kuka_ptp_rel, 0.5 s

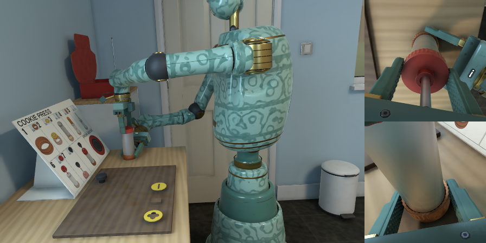R joints 27 10 -27 78 -127 60 -77, 533 -10 17, 35 82 -46, 92 -40 -1, 58. L joints 94 2 -101 63 -115 95 15, 534 -8 135, -1 0 -100, -29 -96 0, 58. Torso joints 352. Base. Camera 373 1099 431, -7 -97 -25, -99 9 -5

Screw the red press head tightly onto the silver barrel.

R: GRIP(48.3)
L: PTP_REL {A1 2.76, A2 -0.84, A3 -4.92, A4 -0.31, A5 6.68, A6 -3.82, A7 -61.15}
L: GRIP(52.4)
